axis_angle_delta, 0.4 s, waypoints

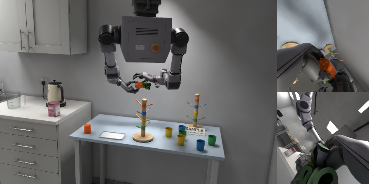R 529 -15 1200, 31 82 -49, -19 55 81, 55, tips 15 12 125, 24 82 125, 5 82 125, -11 40 66, -27 38 60. L 539 -25 1158, -22 -94 25, 5 25 97, 42, tips 16 -15 125, 23 -72 125, 5 -72 124, -12 -43 56, -28 -40 51. Base. Camera -1498 201 1568, 97 -11 -22, -11 -99 3

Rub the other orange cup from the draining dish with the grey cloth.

right position: 3.4 -0.7 -0.4; rotation: 0.25 0.95 -0.18 44.5; gripper: 3.8; thumb: 0.0 1.1 -0.1; index: 0.0 0.0 0.0; middle: 0.0 0.0 0.0; ring: 0.0 0.0 -0.1; little: 0.0 0.0 -0.1
left position: -0.1 -0.3 -0.1; rotation: -0.25 -0.95 0.19 16.1; gripper: 2.7; thumb: 0.2 -3.5 -0.9; index: -0.1 1.5 -0.4; middle: 0.0 1.4 -0.4; ring: 0.0 0.0 0.0; little: 0.0 0.0 0.0
